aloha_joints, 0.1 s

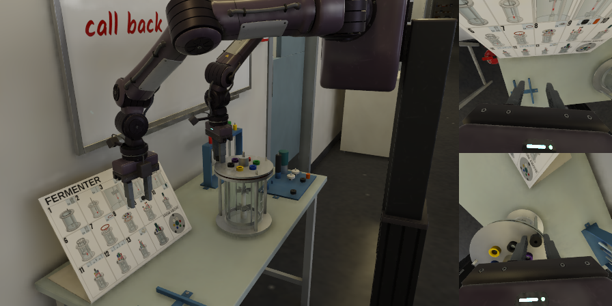R joints 92 3 -129 78 -52 9 -66, 480 -15 239, -1 0 -100, 81 -59 0, 33. L joints 89 43 -125 72 -55 10 -75, 537 350 241, 0 0 -100, -29 -96 0, 44. Torso joints 939. Base. Camera -51 1050 691, 39 -85 -34, -91 -41 -2
[1.549, 0.757, -2.181, 1.248, -0.959, 0.168, -1.316, 0.40, 1.597, 0.048, -2.254, 1.363, -0.904, 0.157, -1.154, 0.30, 0.939, 0.000, 0.000, 0.000]

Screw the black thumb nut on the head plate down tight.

[1.541, 0.753, -2.183, 1.241, -0.953, 0.169, -1.317, 0.40, 1.599, 0.035, -2.274, 1.358, -0.884, 0.163, -1.614, 0.29, 0.941, 0.000, 0.000, 0.000]
